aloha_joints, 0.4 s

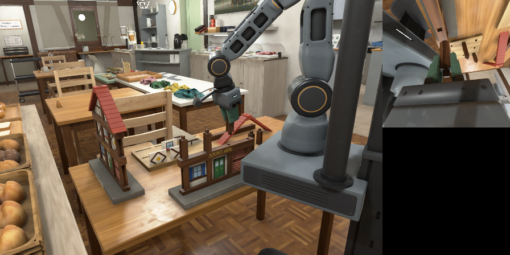R joints -25 -4 141 -13 55 -33, 287 67 244, -10 -25 -96, 92 -40 1, 20. Torso joints 515. Base. Camera -157 840 521, 59 -74 -33, -79 -61 -4
[-0.431, -0.078, 2.460, -0.223, 0.966, -0.579, 0.21, 0.515, 0.000, 0.000, 0.000]

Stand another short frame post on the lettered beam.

[-0.487, -0.029, 2.476, -0.224, 0.901, -0.573, 0.00, 0.515, 0.000, 0.000, 0.001]
